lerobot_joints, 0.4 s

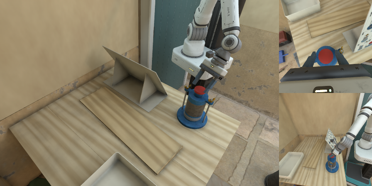R joints -58 18 116 -50 39 -80, 420 377 231, 55 -3 -84, -6 -100 0, 65. Torso joints 574. Base. Camera 1021 757 778, -41 -62 -67, -84 55 0
{"j1.pos": -58.1, "j2.pos": 18.4, "j3.pos": 116.4, "j4.pos": -49.5, "j5.pos": 39.0, "j6.pos": -80.4, "grip.pos": 59, "t1.pos": 574.2, "forward.pos": 0.0, "left.pos": 0.0, "turn_left.pos": 0.0}

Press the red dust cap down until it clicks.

{"j1.pos": -58.0, "j2.pos": 19.8, "j3.pos": 117.0, "j4.pos": -51.5, "j5.pos": 37.7, "j6.pos": -78.0, "grip.pos": 59, "t1.pos": 574.2, "forward.pos": 0.0, "left.pos": 0.0, "turn_left.pos": 0.0}
